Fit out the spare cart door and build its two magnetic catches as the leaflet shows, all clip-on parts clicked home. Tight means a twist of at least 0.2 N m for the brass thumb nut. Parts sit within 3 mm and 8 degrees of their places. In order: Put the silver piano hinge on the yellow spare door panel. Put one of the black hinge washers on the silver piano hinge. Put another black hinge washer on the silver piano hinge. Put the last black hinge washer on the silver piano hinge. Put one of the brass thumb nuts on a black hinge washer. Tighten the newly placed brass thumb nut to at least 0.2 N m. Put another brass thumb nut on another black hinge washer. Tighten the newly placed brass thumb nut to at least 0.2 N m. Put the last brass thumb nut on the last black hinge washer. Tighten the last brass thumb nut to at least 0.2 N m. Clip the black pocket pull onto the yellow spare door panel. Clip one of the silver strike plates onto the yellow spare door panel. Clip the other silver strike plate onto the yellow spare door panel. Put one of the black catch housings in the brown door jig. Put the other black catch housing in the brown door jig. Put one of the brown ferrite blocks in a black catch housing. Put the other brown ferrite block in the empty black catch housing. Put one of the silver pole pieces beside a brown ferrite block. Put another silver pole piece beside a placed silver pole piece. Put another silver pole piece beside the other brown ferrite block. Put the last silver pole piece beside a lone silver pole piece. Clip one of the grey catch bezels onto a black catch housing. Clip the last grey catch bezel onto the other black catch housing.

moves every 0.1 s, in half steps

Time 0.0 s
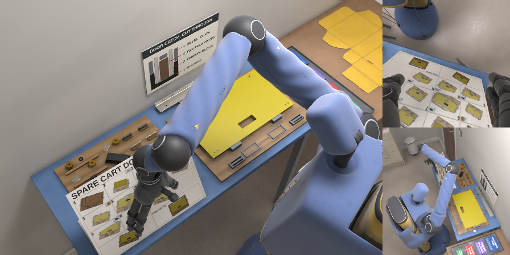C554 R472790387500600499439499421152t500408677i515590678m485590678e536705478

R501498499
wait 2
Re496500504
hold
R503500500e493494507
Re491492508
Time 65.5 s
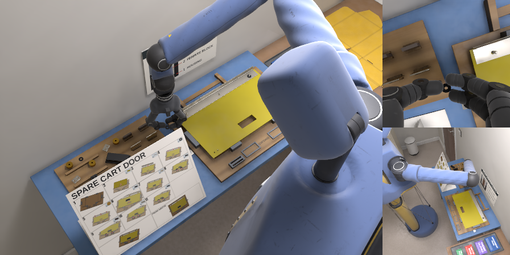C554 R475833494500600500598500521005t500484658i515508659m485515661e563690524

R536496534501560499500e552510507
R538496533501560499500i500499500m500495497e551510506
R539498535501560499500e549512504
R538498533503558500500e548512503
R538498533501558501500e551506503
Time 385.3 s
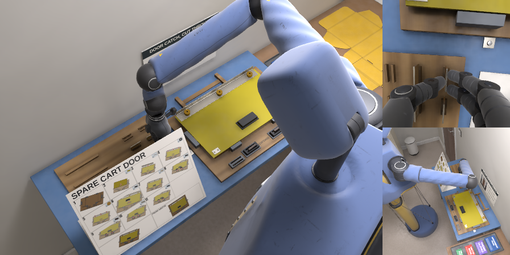C554 R468841478500600500562500421001t500488677i515511679m485511679e555708521

R500494497t500503499i500497499m500498499
R500488497t500505497i500496498m500496498
R500480497t500506496i500495497m500496497
R500474497t500508497i500494498m500494498
R500472497i500494498
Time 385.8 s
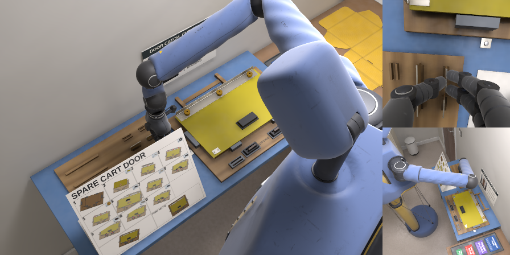C554 R468837478500600500562500421000t500489676i515510678m485510678e556706521

R500472497
R500480497
R500490497
hold
hold
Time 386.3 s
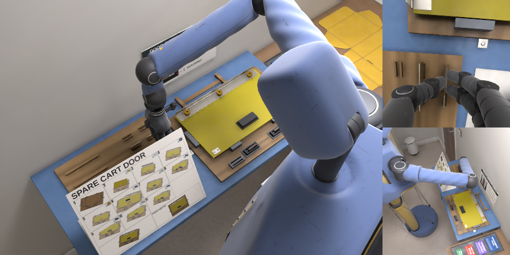C554 R468833478500600500562500421000t500489677i515510679m485510679e556704522

R507484499
R521472500
R551476503499502499500e548484511
R579488507e574488514
R600494509e596490513
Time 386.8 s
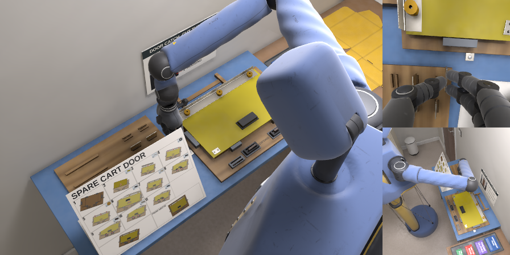C554 R481830479500600500561500421000t500489677i515510679m485510679e567701524

R611496513499500499500
R616498512
R614498510497500497500
R613496512
R613496512
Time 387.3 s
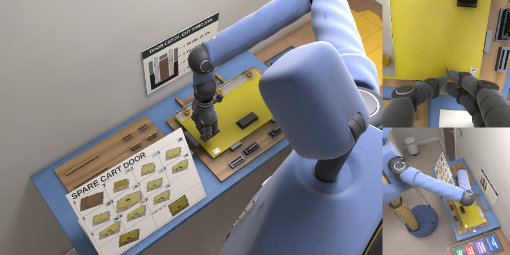C554 R513829484501600499561498421000t500489677i515510679m485510679e598699525

R613498512499502499500e623484484
R614498513497502497500
R616496512
R614496510
R614496513499500499500
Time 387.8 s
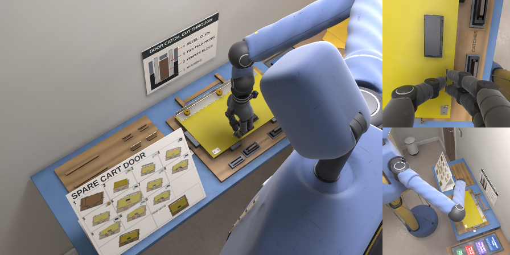C554 R545829488502600497560497420000t500489677i515510679m485510679e633695518

R614498513497502497500
R614498510
R611498510
R601496511500500497500
R587498507
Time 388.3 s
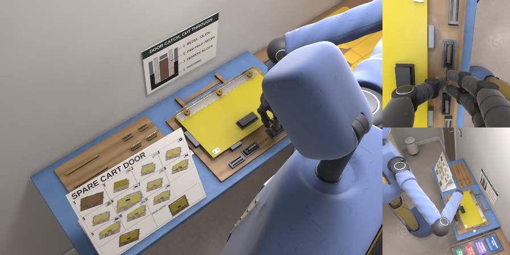C554 R573830492503600496560495420000t500489677i515510679m485510679e664691502

R558504504499500499500
R532510503
R514508501
hold
R500496497
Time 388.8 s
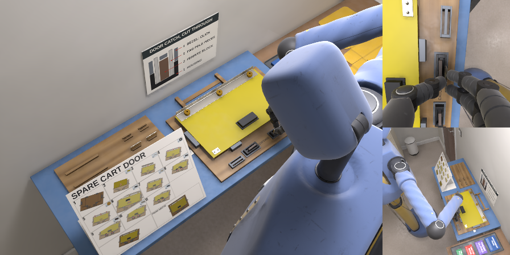C554 R582832493504600495560494420000t500489677i515510679m485510679e671689497

hold
hold
hold
R503500497500500506500
R507502499501500513500
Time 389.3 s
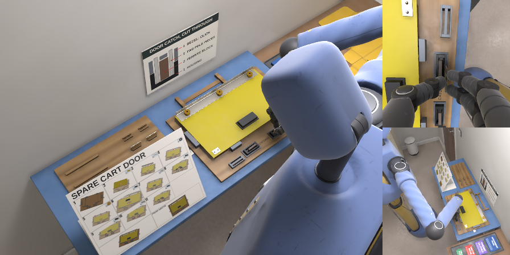C554 R583832493501600495560495420000t500489677i515510679m485510679e673689496

R516502499503498521500
R517502498504498526500e579486426
R514500498502500523500
R508500500502500517500
R501504504
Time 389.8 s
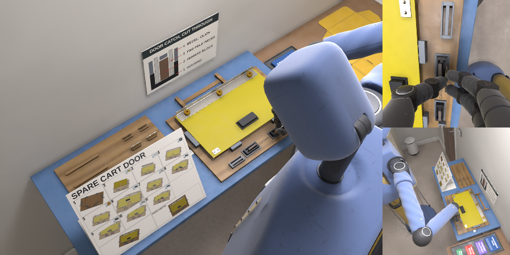C554 R585833494484599498560508421000t500489677i515510679m485510679e687686483

R494506505
R496506504499500501500
R499506499
R502504496501500501500
R502502496
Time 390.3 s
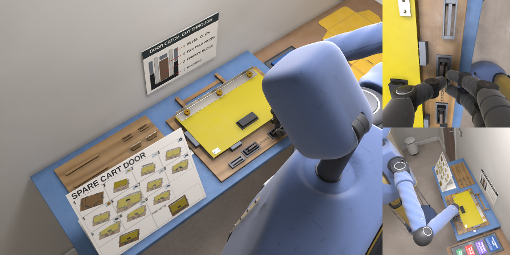C554 R585835495483599498560508421000t500489677i515510679m485510679e687686483

R502500496
R503498497
R504498499
R506498500
R506496500
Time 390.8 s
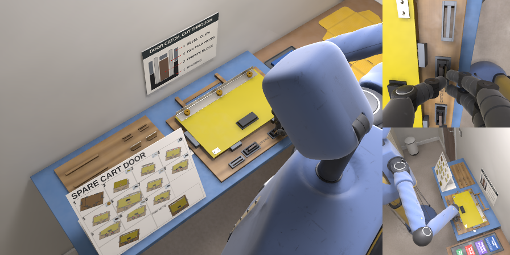C554 R586836495483598498560509421000t500489677i515510679m485510679e687686483

R506496500
R503498497504498499500
R500500494510498499500
R498502491511498498500
R498502491513498496500
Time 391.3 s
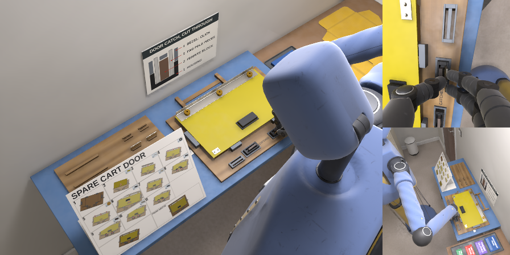C554 R586837495484599504562513422000t500489677i515510679m485510679e687686482

R497500494512502495500
R497500494507504493500
R496500496506504492500
R495500497508504490500
hold
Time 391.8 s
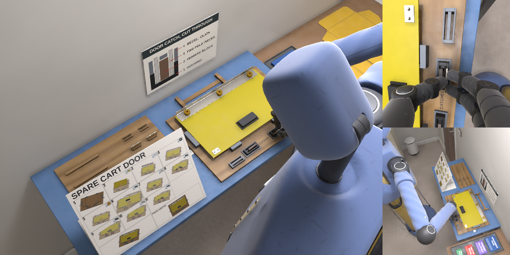C554 R586837495491599512560515421000t500489677i515510679m485510678e683687487

R497500497
hold
hold
R500490497
R500482497
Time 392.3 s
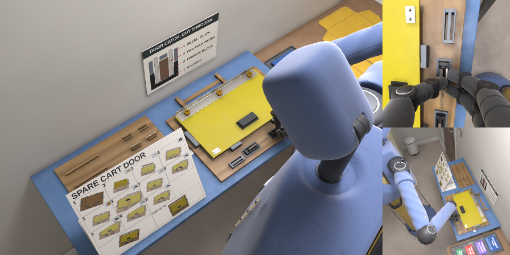C554 R586836495491599512560515421000t500489677i515510679m485510679e683687487

R500478497
R499476496
R500476497
R500480497
R499488499
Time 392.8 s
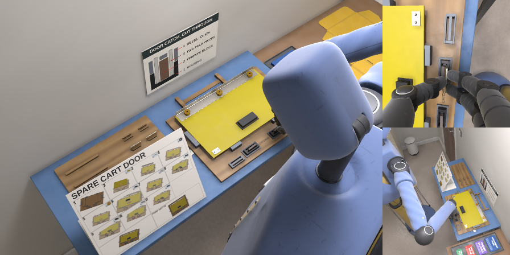C554 R585831494491599512560515421000t500489677i515510679m485510679e685686485

hold
hold
hold
R490496509497500494500
R479496524493502490500
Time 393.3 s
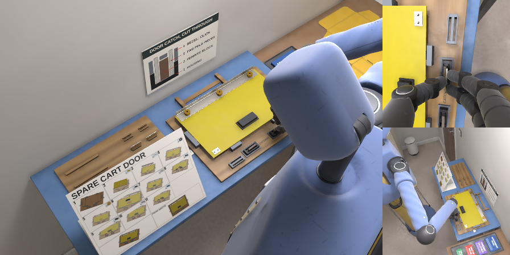C554 R584831496494599510560512421000t500489677i515510679m485510679e683686487

R470500535491502487500
R467500541491500484500
R465498542490500482500
R464498541490500482500
R465498539491500484500
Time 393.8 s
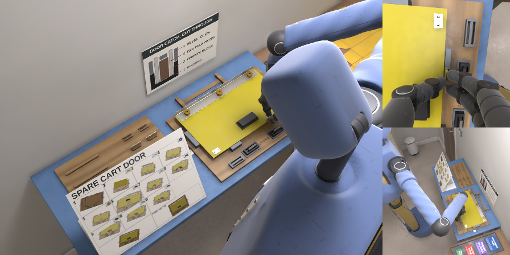C554 R575831508508600500560496420000t500489677i515510679m485510679e664690502

R470498535492502485500
R482506522496502490500
R491512508499500496500
R499514499
R500510497501500499500
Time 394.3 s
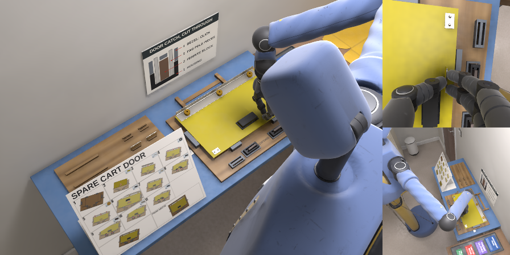C554 R572834512513599497559489420000t500489677i515510679m485510679e653693509

R500506497
R500504497
R500502497
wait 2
Rt500503499i500496499m500497499
Rt500499500i500499500m500499500
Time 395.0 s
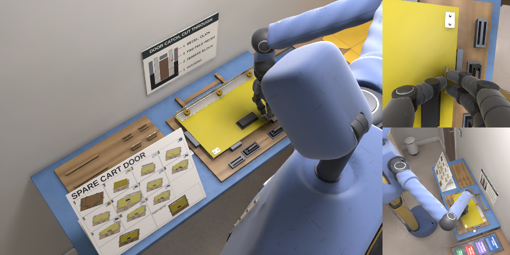C554 R572835512514599497559489420000t500489677i515510679m485510679e652694509

Rt500498500i500502500m500502500
Rt500497500i500503500m500503500
Rt500497500i500504500m500504500
R500498497t500494500i500506500m500506500
Ri500504499m500504499
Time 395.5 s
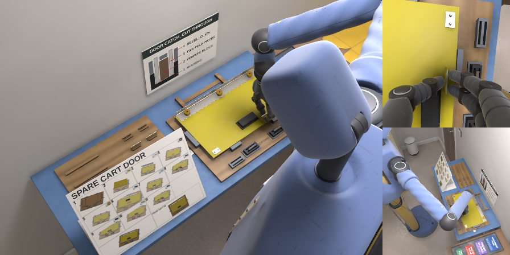C554 R572836512514599497559489420008t500485677i515514679m485515679e652694509

Rt500497499
hold
hold
R500496497500500503500
R502494496501500507500
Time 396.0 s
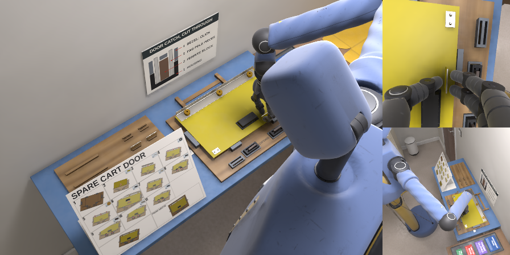C554 R572836512512599497560490420013t500482676i515517678m485517678e652694509

R504494496502500511500
R504494496504500513500
R503494494504500513500
R502494496504500513500
R500494497502500511500
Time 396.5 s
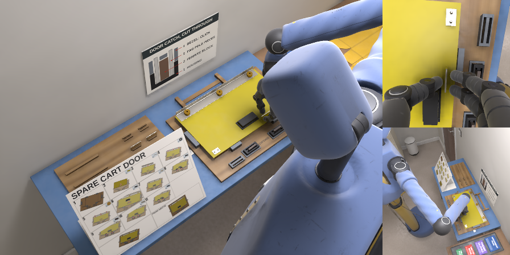C554 R572835512502600500560499420013t500482676i515517678m485517678e662691503

hold
hold
hold
Rt500503500i500496500m500496500
Rt500504500i500495500
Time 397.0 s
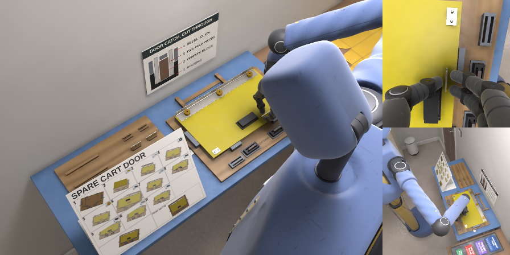C554 R572835512500600500560500420010t500483676i515515678m485516678e664691502

Ri500495500m500495500
Rt500504500i500495500m500495500
Rt500504500i500495500m500495500
Rt500504500i500495500m500495500
R500496497t500499500i500499500m500499500
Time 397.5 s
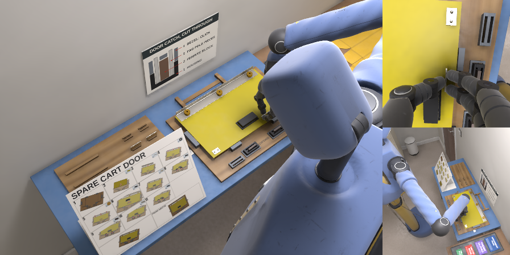C554 R572835512500600500560500420000t500487677i515510679m485510678e664691502

R500492497t500503498i500497498m500498498
R500486497t500505498i500496498m500497498
R502482496t500506498
R502482496
R500486497m500496499
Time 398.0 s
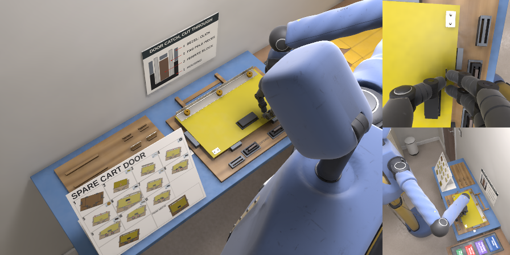C554 R573832512500600500560500420000t500488676i515509678m485510678e666690501

Ri500496498
hold
hold
R505490490
R511484477
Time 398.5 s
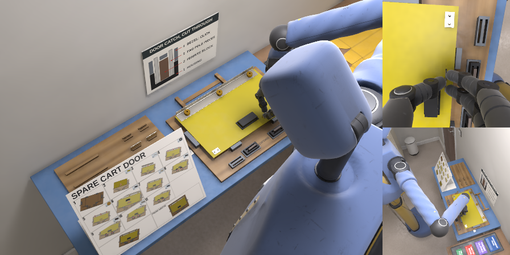C554 R573830511500600500560500420000t500488676i515509678m485510678e666690501

R521486454
R530492438501500499500
R533496432e533496473
R530498435500502500500e533498473
R521506454e521498484
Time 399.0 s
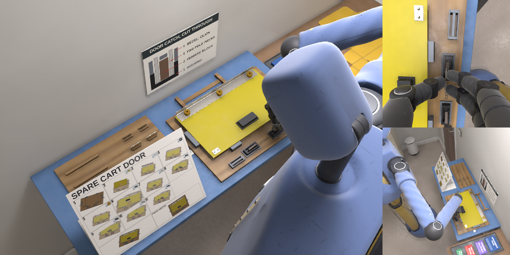C554 R581830495500600501560501420000t500488676i515509678m485510678e674689495

R511512474e505500493
R506508489499500499500e503502497
hold
R500496497
hold
hold
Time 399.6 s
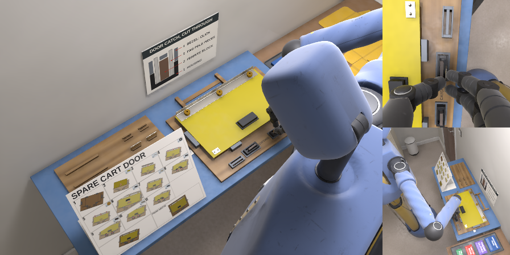C554 R582832493501600500559500420000t500488676i515509678m485510678e674689495

hold
R503500497501500507500
R509502498502500514500
R516502497504500523500
R517504495506500527500
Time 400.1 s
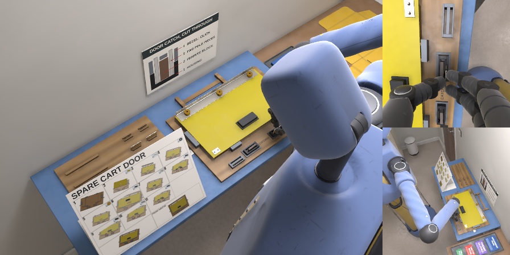C554 R583832493494600501559505420000t500488676i515509678m485510678e683687487

R514502495504500526500
R507500499505500520500
R501502504
R495506507501500504500
R496508504
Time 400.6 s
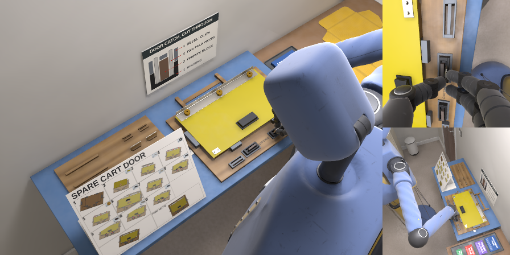C554 R585834494478597505558517420000t500488676i515509678m485510678e691684479

R499506499
R502504496
R502502496
R502500496
R503498497
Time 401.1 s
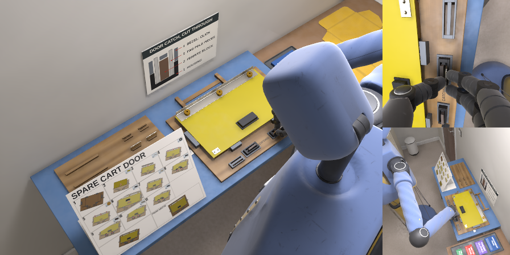C554 R585836494477597505558517420000t500488676i515509678m485510678e691684479

R504498499
R504496499
R506496500
hold
R501500499504498499500
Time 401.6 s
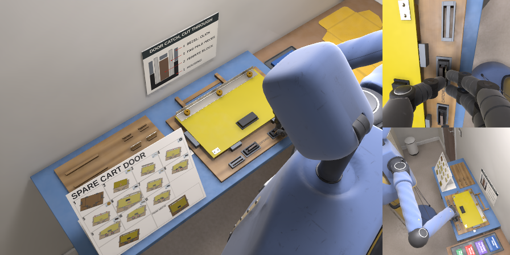C554 R586836495477597505558517420000t500488676i515509678m485510678e691684478

R500502494511498498500
R499502493513498499500
R499500493511498498500
R499500493510502493500e494508508
R496500496509504492500
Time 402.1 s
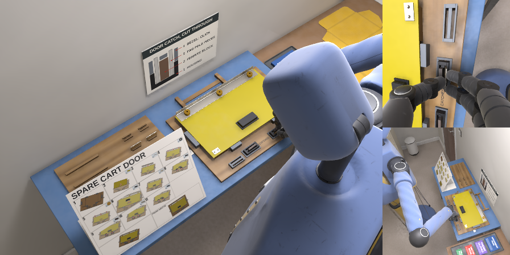C554 R586837494479597513559523423000t500488676i515509678m485510678e690685479

R495500497507504493500
R495500497506504492500
R496498496505504493500
R497496497
hold
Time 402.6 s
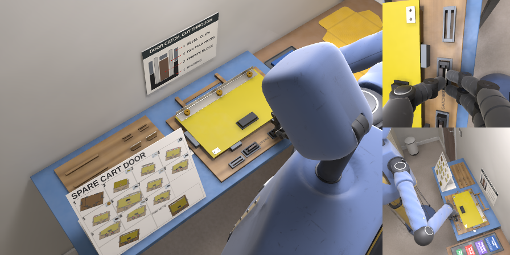C554 R585838494486597519558524422000t500488676i515509678m485510678e686686484

Rt500506497i500497499m500496498
hold
Rt500503499i500498500m500498499
R500496497t500499500i500499500m500500501
R500494497t500498500i500501499m500501500
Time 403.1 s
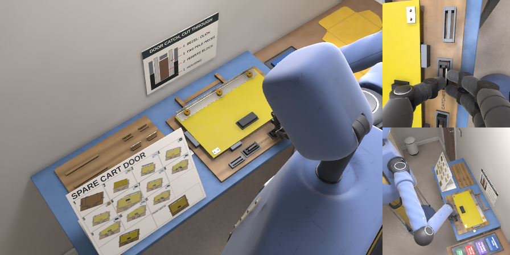C554 R585838494486597519558524422000t500488676i515510678m485510678e686686484

Rt500497500i500503499m500503500
R500494497t500496500i500504500m500504500
R500494497i500506500m500505500
R500494497m500504500
Ri500503500
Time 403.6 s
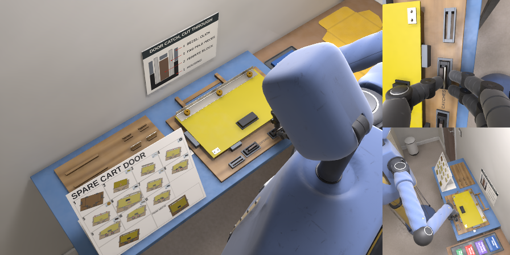C554 R586837494486597519558524422010t500483676i515515678m485515678e687686483

hold
hold
R497490497496500498500
R499482499492500494500
R500478500482498486500
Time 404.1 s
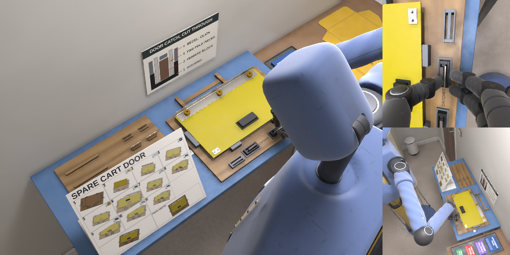C554 R585835494488598516558520421011t500482676i515516678m485516678e686686484

R491476502474500480500
R462478502478502482500
R425482500485500486500
R400488496
R384494494
